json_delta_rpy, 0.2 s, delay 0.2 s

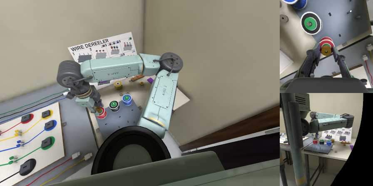R 497 172 876, 0 0 -100, -99 16 0, 38. Base. Head -10 54. Camera 229 -12 1338, 58 -10 -81, -17 -99 0

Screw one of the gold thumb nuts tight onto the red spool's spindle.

{"arm": {"position": {"x": 0.0, "y": -0.1, "z": -0.5}, "rotation": {"roll": 0.2, "pitch": 0.0, "yaw": 25.3}}}
